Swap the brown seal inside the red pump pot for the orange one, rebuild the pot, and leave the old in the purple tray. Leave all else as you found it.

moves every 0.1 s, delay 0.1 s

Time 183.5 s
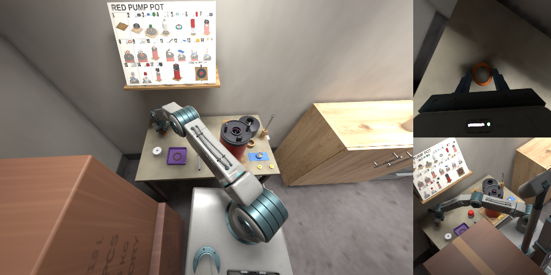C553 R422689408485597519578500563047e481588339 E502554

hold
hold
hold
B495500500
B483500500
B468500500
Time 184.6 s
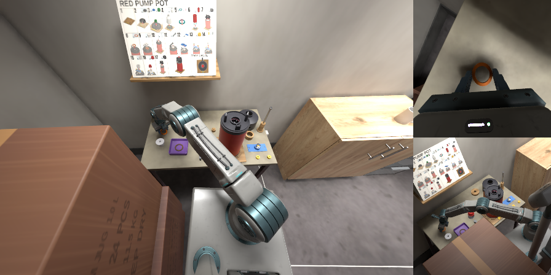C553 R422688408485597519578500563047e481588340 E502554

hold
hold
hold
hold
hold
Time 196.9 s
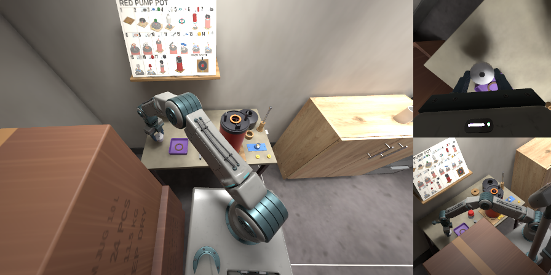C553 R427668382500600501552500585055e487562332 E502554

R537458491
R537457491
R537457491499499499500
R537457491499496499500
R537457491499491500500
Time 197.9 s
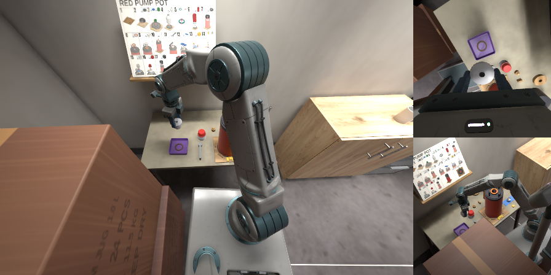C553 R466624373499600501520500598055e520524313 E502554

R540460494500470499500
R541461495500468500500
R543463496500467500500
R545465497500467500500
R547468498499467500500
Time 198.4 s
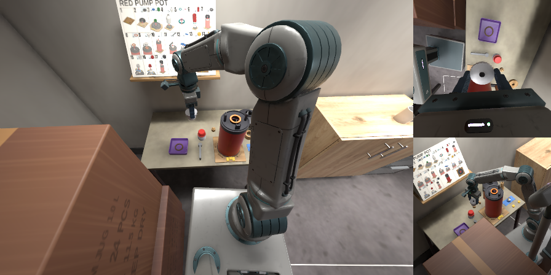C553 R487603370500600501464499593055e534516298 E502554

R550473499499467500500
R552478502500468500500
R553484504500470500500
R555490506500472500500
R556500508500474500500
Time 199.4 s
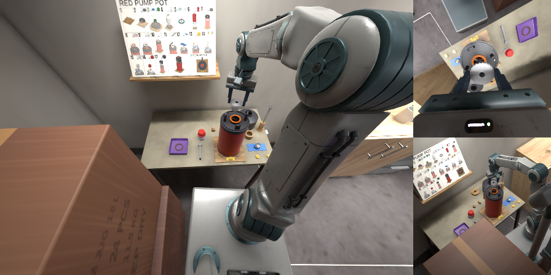C553 R538599375500600499404500528055e545514293 E502554

R501530500
R499526500
R499515500
hold
R500500500
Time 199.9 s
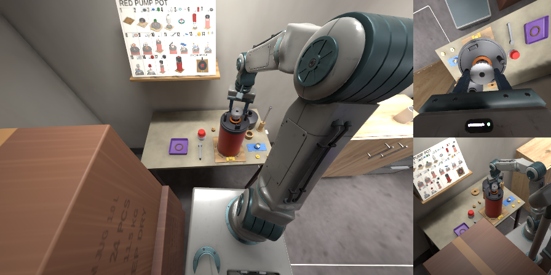C553 R538611375500600500404500526055e547515296 E502554

hold
hold
R500502500
R500504500
R500506500
R500506499
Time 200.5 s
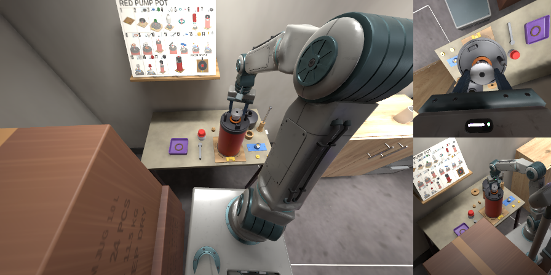C553 R538613375500600500404500526055e547515297 E502554

R500506499
R500506500
R500506500
R500505500
R501505500
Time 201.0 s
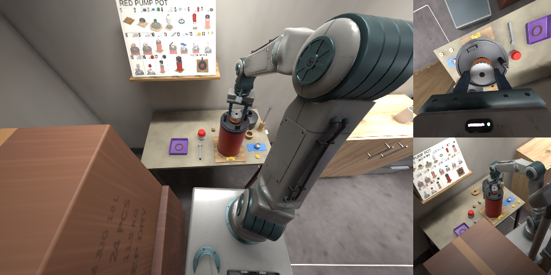C553 R538616375500600500404500526055e547516298 E502554

R501506500
R500506500
R500505500
R500505500
R500505500
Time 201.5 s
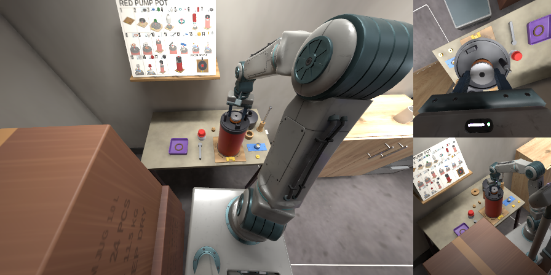C553 R539619375501600500404501526055e548516300 E502554

R501500500
hold
hold
R500500500
hold
hold
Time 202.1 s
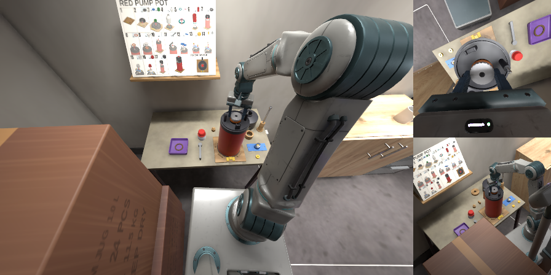C553 R538619375501600500404501526055e547516300 E502554

R500500500500525501500
R500500500500549501500
R500500500500560500500
R500500500500560500500
R501500500500560500500
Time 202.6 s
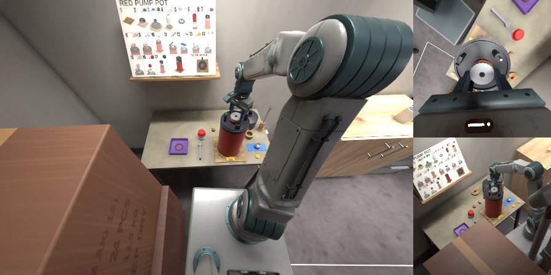C553 R538619375500600500450500587055e545516300 E502554

R500500500500560500500
R500500500500561500500
R501500500500561500500
R501500500500561500500
R501500500499560499500
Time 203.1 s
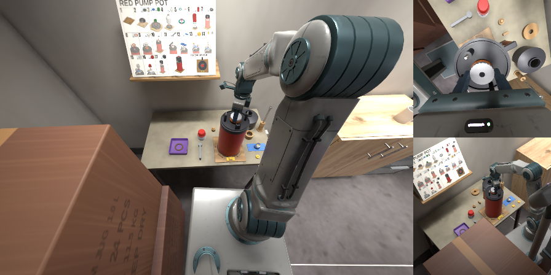C553 R538619375500600500555500584055e542516299 E502554

R500500500499560499500
R501500500500561500500
R501500500500561500500
R500500500499560500500
R500500500499560499500
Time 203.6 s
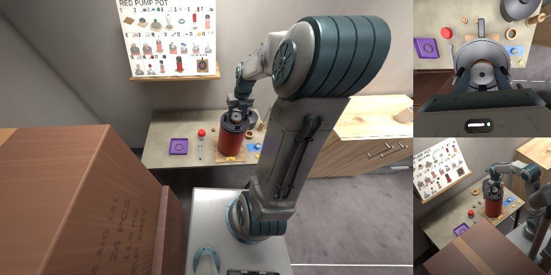C553 R538619375500600500599500490055e538516300 E502554

R500500500500561499500
R501500500500561499500
R501500500499560499500
R501500500499560499500
R500500500499561499500
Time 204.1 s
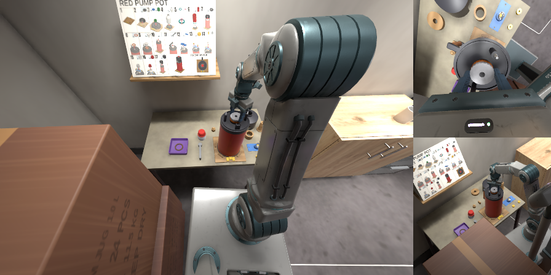C553 R538619375499600500536501407055e535516300 E502554

R500500500499561499500
R500500500499561499500
R501500499499560499500
R501500499499560499500
R500500500499561500500
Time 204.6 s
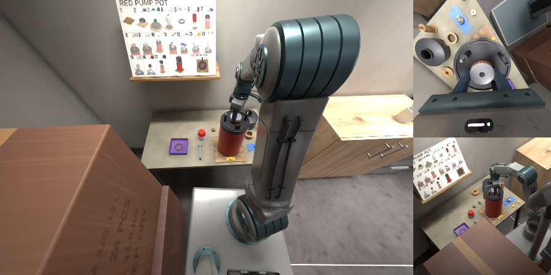C553 R538619375500600500433501426055e531516300 E502554

R500500500500557500510
R500500500500536500505
R500500500499514501500
hold
R501500500500496500500
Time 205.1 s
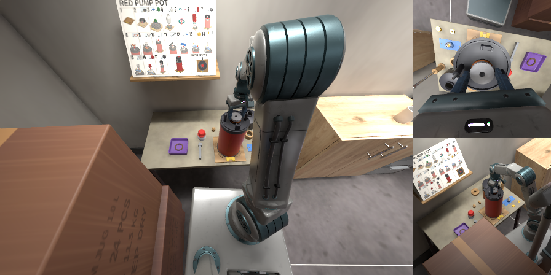C553 R538619375500600500404500472060e529517300 E502554

R500497499500475500500
R500495499500453500500
R500496500500442500500
R500498501500440501500
R500500500500439501500
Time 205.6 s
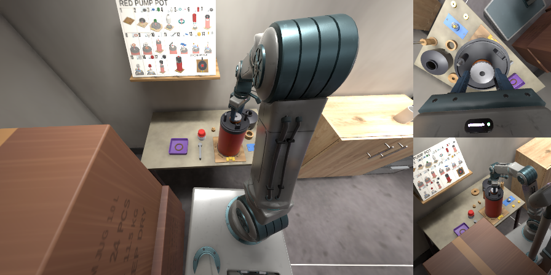C553 R538618375500600500452500412060e532516299 E502554

R500500500500439501500
R500500500500440500500
R500500500500440500500
R500500500500439501500
R500500500500439501500
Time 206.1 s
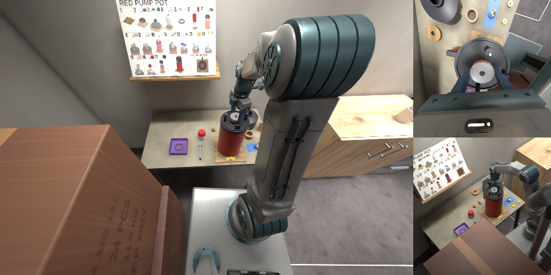C553 R538618375500600500556500417060e536516299 E502554

R500500500500440501500
R500500500500440500500
R500500500500440500500
R500500500500439501500
R500500500500439501500
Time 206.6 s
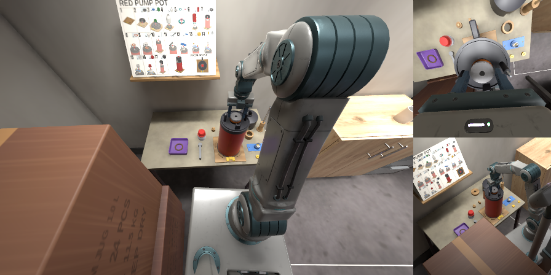C553 R538618375500600500599500513060e539516299 E502554

R500500500501440500500
R500500500501440500500
R500499499500439500500
R501500500500439500500
R500500500500440501500
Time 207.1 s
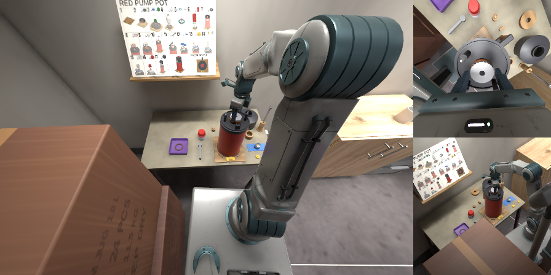C553 R538618375500600500533500594060e542516299 E502554

R500500500500440501500
R500500500500440500500
R500503500501440500500
R500505500500439500500
R500504500500439501500
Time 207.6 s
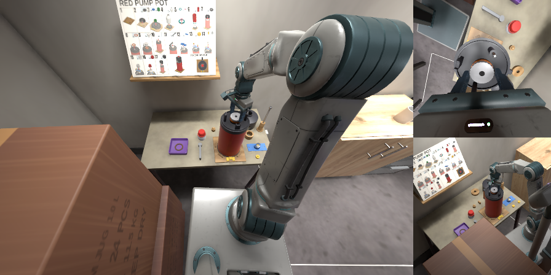C553 R538619375500600500431500573060e546516300 E502554

R500501500500444501486
R500500499501464500500
hold
R500500500500498500500
hold
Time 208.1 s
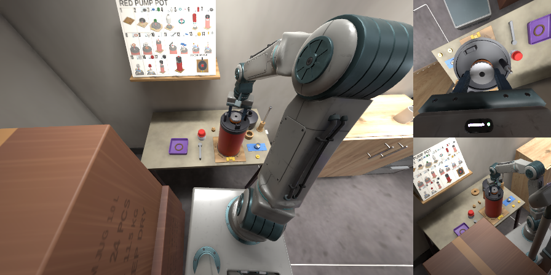C553 R538620375500600500404500526054e548516300 E502554

hold
R500500499500525500500
R500500499500549500500
R500500499499560500500
R500500499499560500500
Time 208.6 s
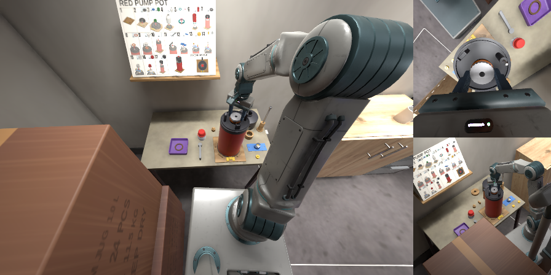C553 R538620375500600500432500574054e546516300 E502554

R500500499499561500500
R500500499499561499500
R500500500499560499500
R500500500499560500500
R500500500499561500500
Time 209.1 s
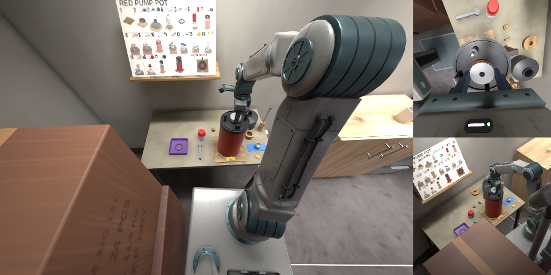C553 R539620375500600501535499594054e542516300 E502554

R500500500499561500500
R500500500499561500500
R500500500499560500500
R500500500499560500500
R500500500499561500500
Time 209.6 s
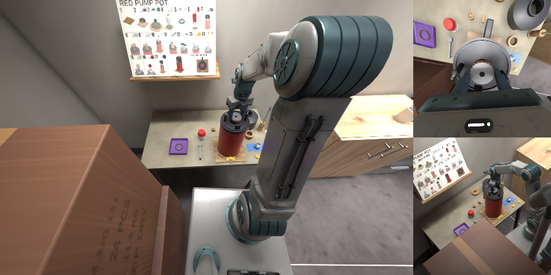C553 R538620375500600500599500512054e539516300 E502554

R500500500500561500500
R500500500500560500500
R501500500500560500500
R501500500500561500500
R501500500500561500500
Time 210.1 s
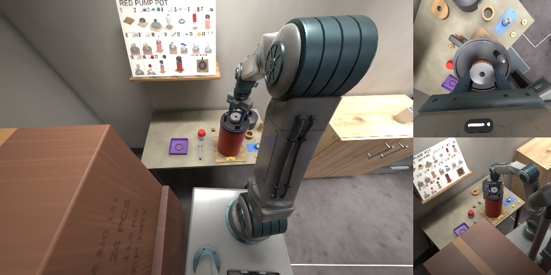C553 R538620375500600500555500417054e535516300 E502554

R501500500500561500500
R501500500500560499500
R501500500500560499500
R501500500500561499500
R501500500500561500500
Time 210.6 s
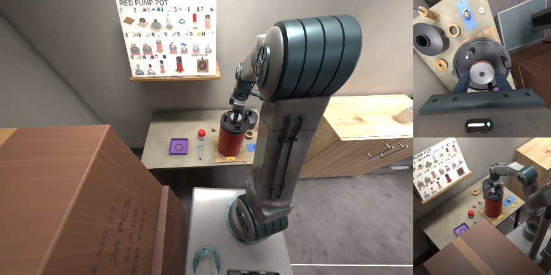C553 R538620375500600500450500413054e532516300 E502554

R501500500500561500500
R501500499499556499510e488502501
R501500499499536499505
R500500500500510500500
R500497500500478500500
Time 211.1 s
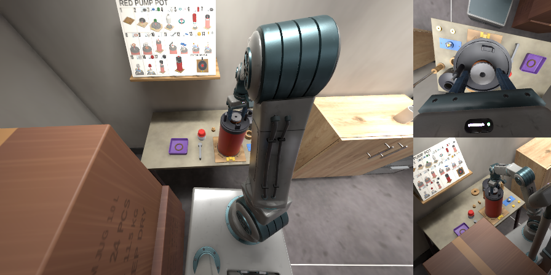C553 R539620375500600500405500470059e528517300 E502554

R500495500500453500500
R499496500500441501500
R500499500500439501500
R500500500500440500500
R500500500500440500500
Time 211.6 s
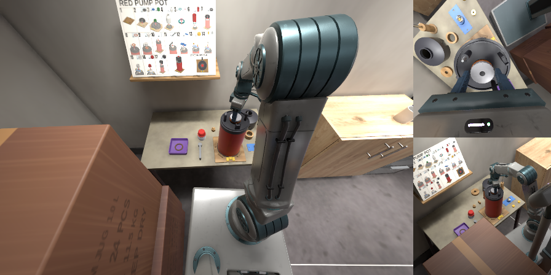C553 R538619375500600500472500404059e532516299 E502554

R500499500500439501500
R500499500500439501500
R500500500500440500500
R500501500500440500500
R500500500500439501500
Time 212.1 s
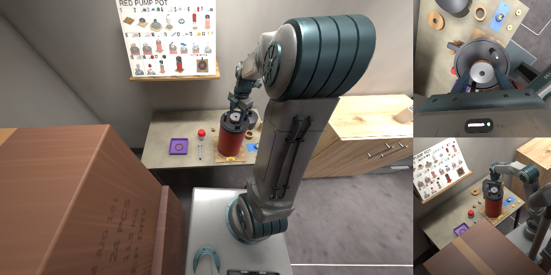C553 R539619375500600500573500431059e536516299 E502554

R500500499500439501500
R500500499500440500500
R500500500500440500500
R500500501500440500500
R500500500500439500500
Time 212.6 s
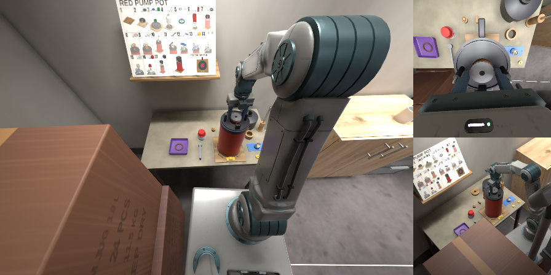C553 R539619375500600500594500534059e539516299 E502554

R500500500500439501500
R500500500500440501500
R500500500500440500500
R500500500500439500500
R500500500500439501500
